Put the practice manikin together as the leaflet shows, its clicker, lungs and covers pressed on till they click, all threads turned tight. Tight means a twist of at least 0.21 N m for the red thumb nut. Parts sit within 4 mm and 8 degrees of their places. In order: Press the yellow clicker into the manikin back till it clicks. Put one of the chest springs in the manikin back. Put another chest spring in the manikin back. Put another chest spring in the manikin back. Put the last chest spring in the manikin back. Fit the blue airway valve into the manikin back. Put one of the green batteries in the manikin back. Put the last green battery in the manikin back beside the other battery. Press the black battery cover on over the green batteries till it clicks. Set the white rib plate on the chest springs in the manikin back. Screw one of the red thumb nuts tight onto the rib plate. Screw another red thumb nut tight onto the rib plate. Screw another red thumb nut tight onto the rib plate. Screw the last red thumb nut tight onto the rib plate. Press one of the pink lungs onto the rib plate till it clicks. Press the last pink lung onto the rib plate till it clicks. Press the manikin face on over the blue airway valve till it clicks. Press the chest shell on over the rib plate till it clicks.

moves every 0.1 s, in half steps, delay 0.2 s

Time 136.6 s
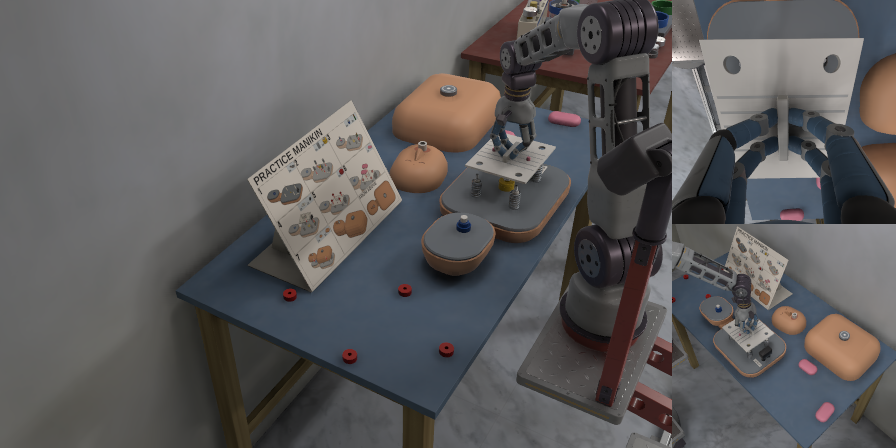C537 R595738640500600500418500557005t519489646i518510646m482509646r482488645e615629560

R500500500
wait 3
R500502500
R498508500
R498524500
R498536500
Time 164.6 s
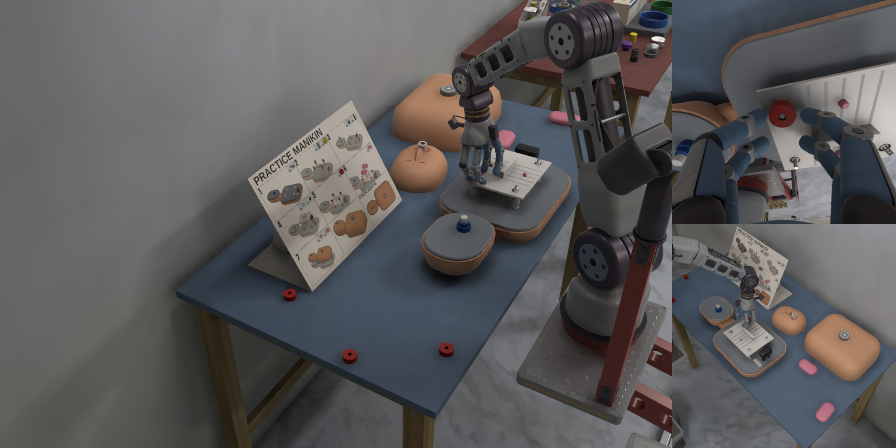C537 R577748631515598488564500577036t519474646i518526646m482526646r482474646e603633568

R501500513498378498500
R497500514500378498500
R495500511500378500500
R494502511500378500500
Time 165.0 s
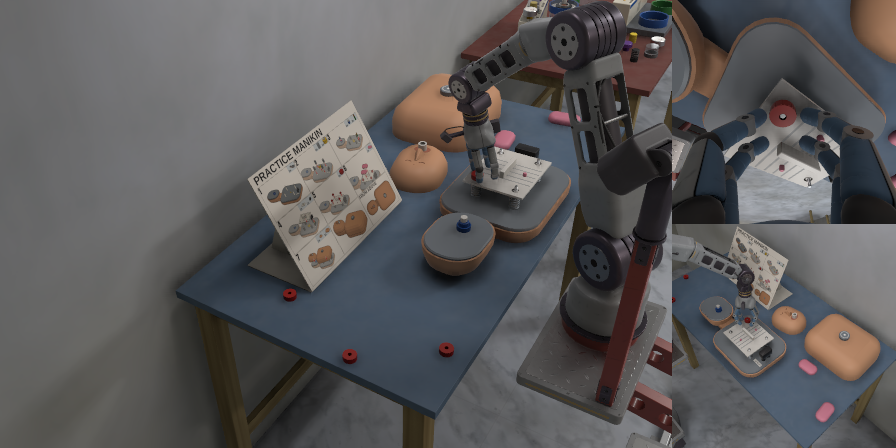C537 R577748634520598503483500599036t519474646i518526646m482526646r482474646e603632564

R492500508500382498500
R490498508500386498500
R489500504500392500500
R489500504500398500500
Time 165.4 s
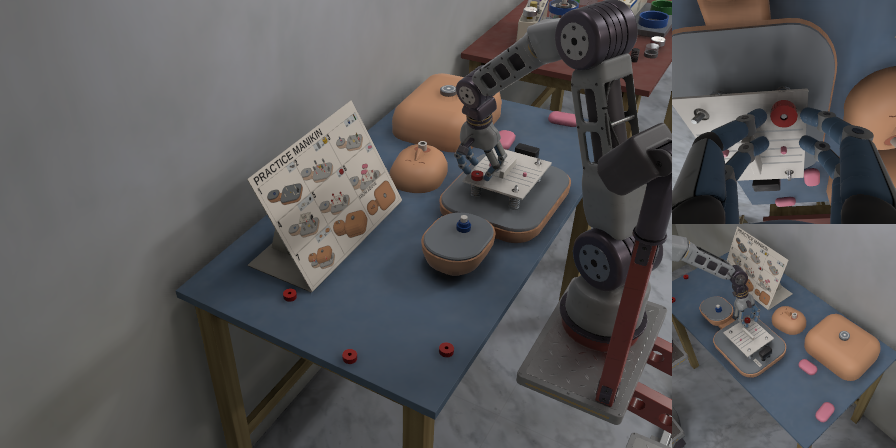C537 R576748636511598517415500553036t519474646i518526646m482526646r482474646e606630559

R490500500500402500500
R490500500500402498500
R489500495500402498500
R489502494498402498500
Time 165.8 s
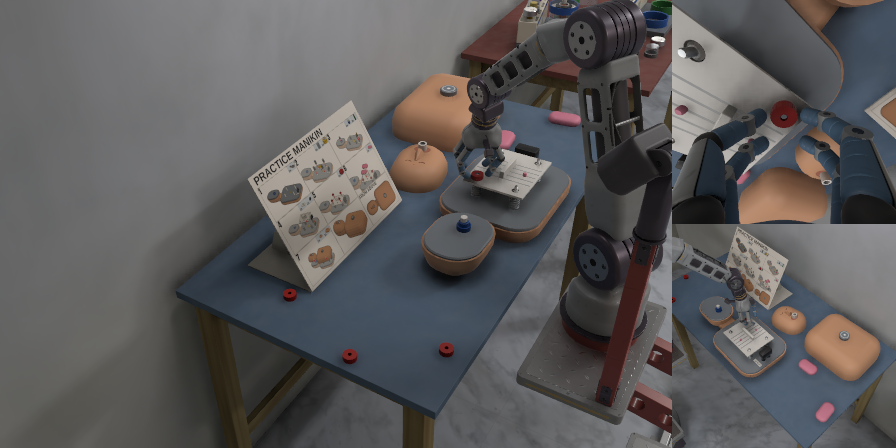C537 R573748637496598520401500485036t519474646i518526646m482526646r482474646e609629556

R491500494498402500500
R493500492500400500500
R496500491500396500500
R494500489500398500500
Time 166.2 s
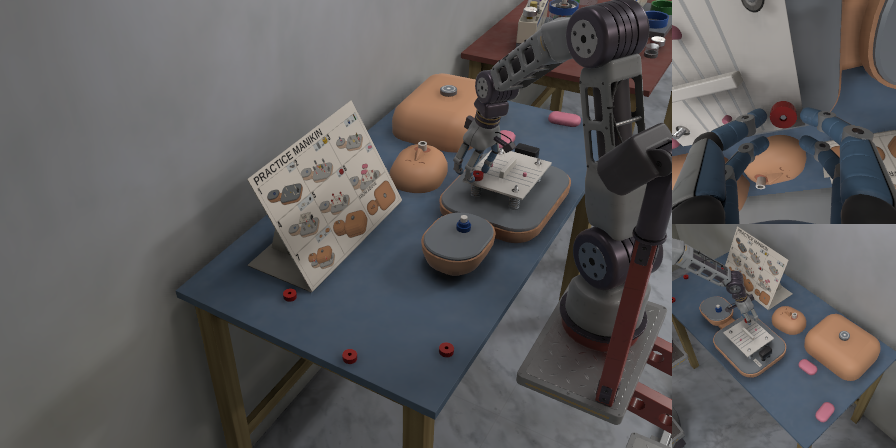C537 R571748636485598513433500426036t519474646i518526646m482526646r482474646e610629557

R496500491500416500500
R499500494500442500500
R500500498500470500500
R500500500500488500500
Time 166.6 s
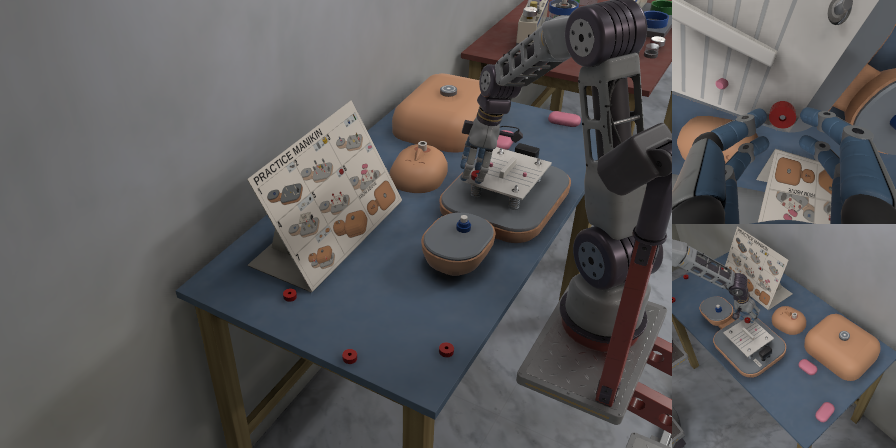C537 R570748633480598502491500400036t519474646i518526646m482526646r482474646e610629560

hold
hold
R500500500500502498500i500499500m500499500r500501500
Rt500504500i500496500m500495500r500505500
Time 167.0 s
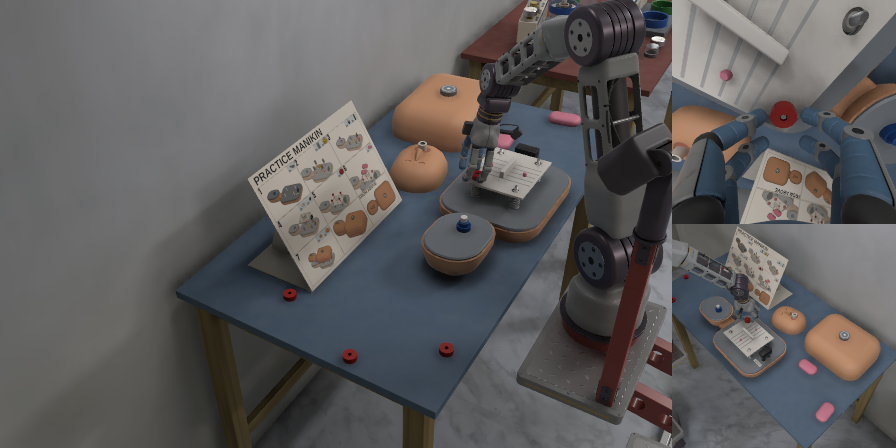C537 R570748633480598500500500400036t519474646i518526646m482526646r482474646e610630561

R500500500500506500500t500508500i500492500m500492500r500508500
R500500500500512500500t500510500i500490500m500490500r500510500
R500500502500528500500t500504499i500493498m500493498r500508498
R501500504500546500500t500511495i500482493m500483493r500517493
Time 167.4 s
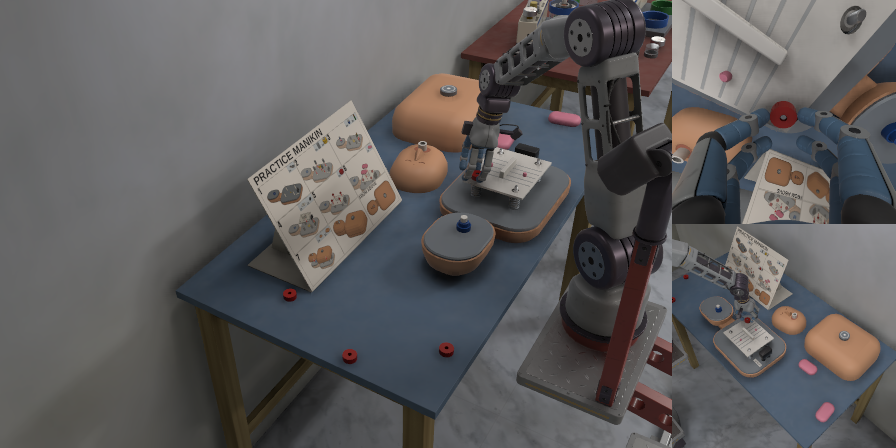C537 R570748633480598501496500400027t519479646i518522646m482521646r482479646e610630561

R502500509500572502500t500520491i500471486m500475487r500525487
R504500511502592502500t500521491i500471486m500476488r500523488
R506500510502600500500t500523490i500468485m500483491r500517491
R508500508500600500500
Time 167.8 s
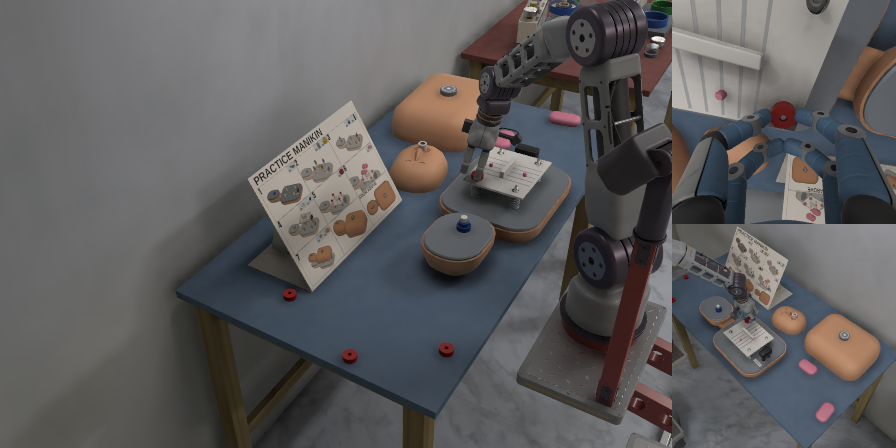C537 R570748635482598508459500409023t519480646i518519646m482505641r482494641e610629559

R508500508500598502500m500484492
R509498506500598502500r500516492
R509498504500598500500
R510500502500598500500
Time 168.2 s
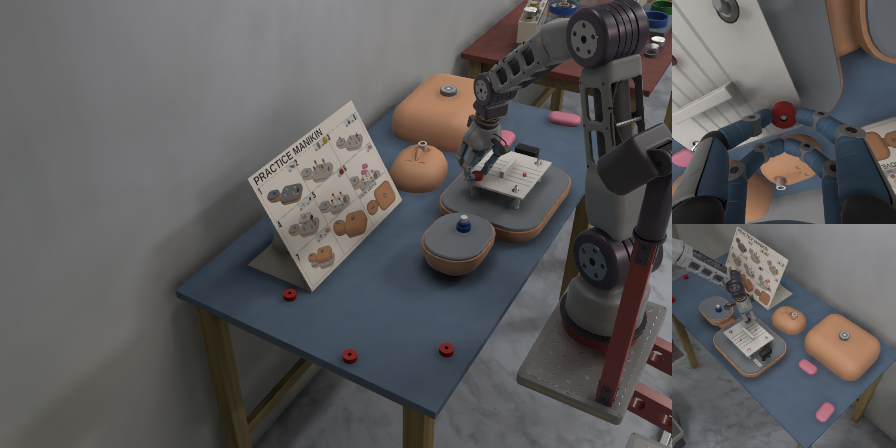C537 R572748636491598518410500456023t519481646i518520646m482505641r482495641e610628557

R512500501500600500500
R513498499500602500500
R511498496500608500500
R511500494502614502500
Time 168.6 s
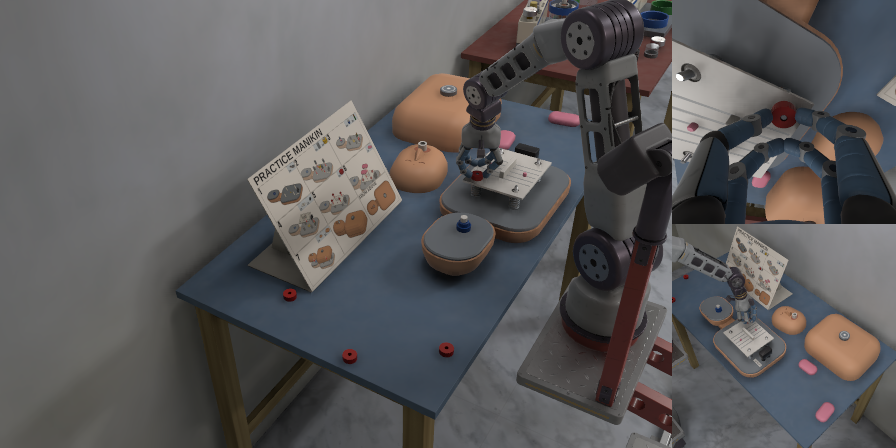C537 R574748637505598519403500523023t519481646i518520646m482505641r482494641e608629557

R510500492502618502500
R508500490500620502500
R506500489498622500500
R505500489500622500500
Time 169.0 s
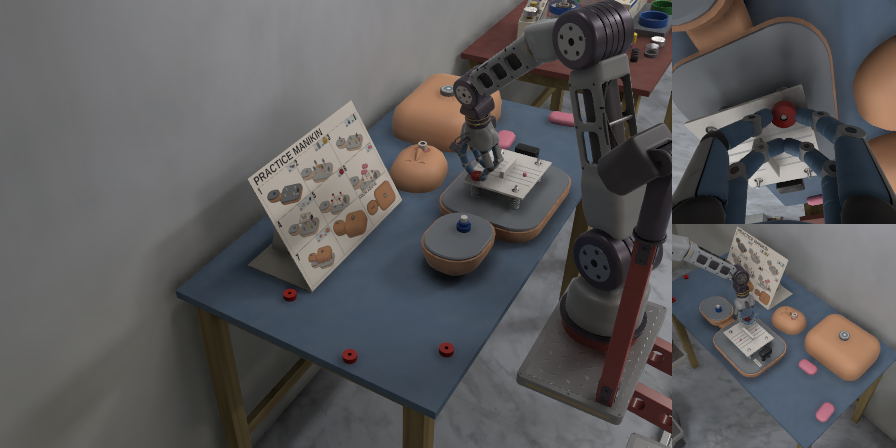C537 R577748635517598511448500585023t519481646i518520646m482505641r482494641e605630560

R501500488500622500500
R499500487500622502500
R497500487500622502500
R494500489502622502500
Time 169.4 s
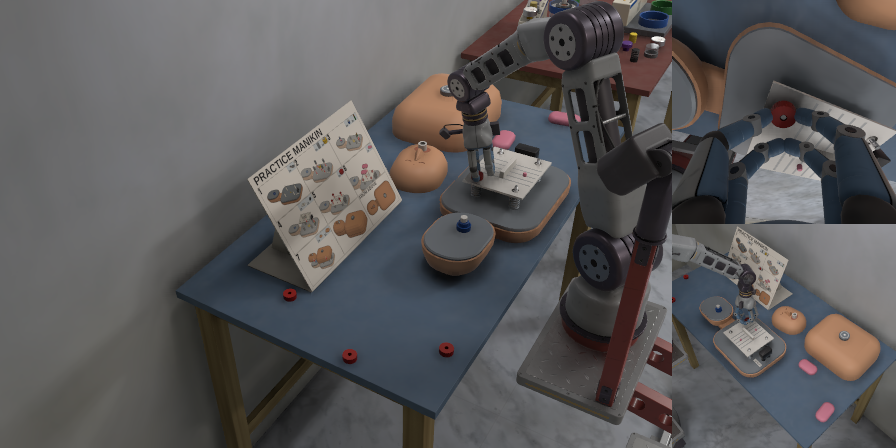C537 R577748632519598494530500596023t519481646i518519646m482505641r482494641e602633565

R492500492500622500500
R491500494500622502500
R489500495500622502500
R488500497500622502500
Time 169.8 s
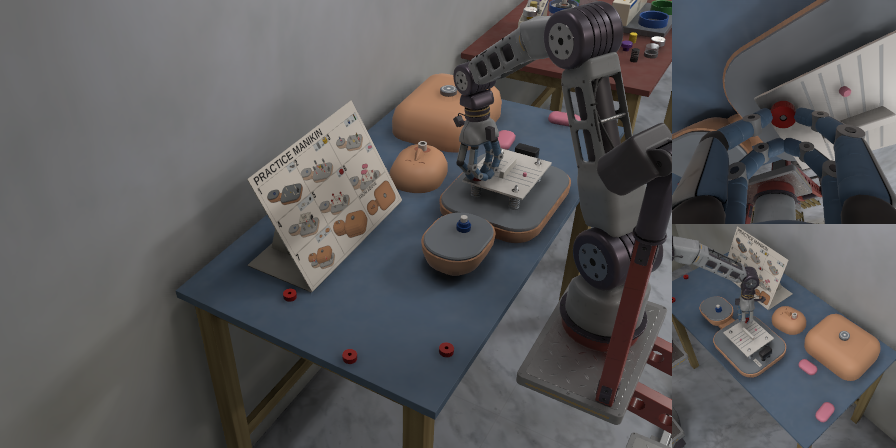C537 R575748630509598482591500541023t519481646i518519646m482505641r482494641e603634568

R487500501500622502500
R489500504500622502500
R490500506500622500500
R490500508500614500500
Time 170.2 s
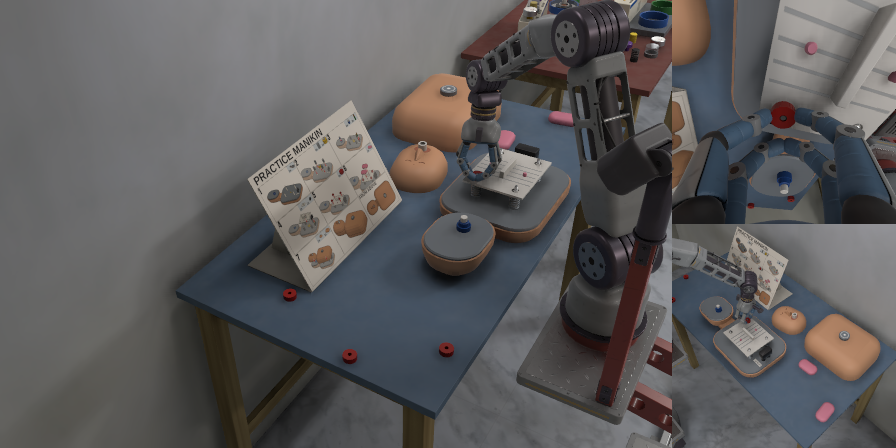C537 R572748630492598482591500459023t519480646i518519646m482505641r482494641e606633568

R494500507502588500500
R497500503502556502500
R500500502500526502500
hold
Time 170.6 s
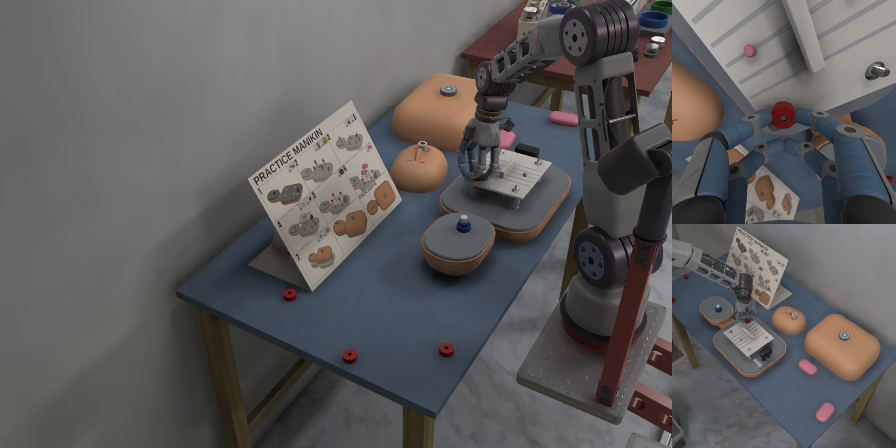C537 R570748631482598492544500410023t518480646i518519646m482505641r482494641e609631564

R500500500500502500500
hold
hold
R500500500500498500500t500515495i500479492m500489495r500511495
R500500498500496500500t500504499i500495499m500497499r500503499
